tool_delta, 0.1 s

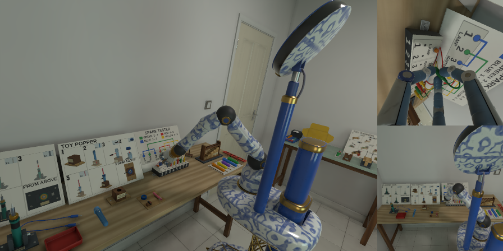R -85 600 1166, -37 64 67, -32 -77 56, 11, tips 0 -19 146, 10 1 143, -11 1 143. Base. Camera 711, 4 29 96, 99 -13 0

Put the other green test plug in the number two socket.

R500478514500500500489i486498492m515499493 B500500500
